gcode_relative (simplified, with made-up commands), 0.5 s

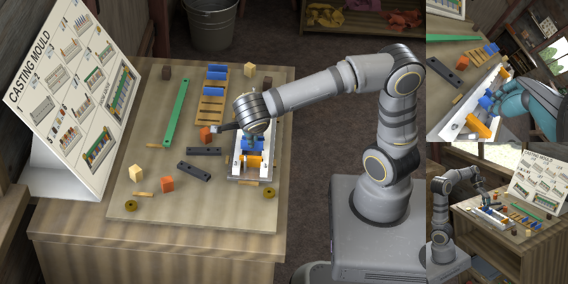R 381 13 72, -4 -2 -100, -6 -100 2, 0, tips 13 34 105, 20 46 105, 6 47 105. Base. Camera 360 1114 1112, 7 -72 -69, -100 -9 -1

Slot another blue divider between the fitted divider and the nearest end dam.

G91 G1 X-1.7 Y0.1 Z-12.6 A1.0 B-1.3 C0.5 S0.0
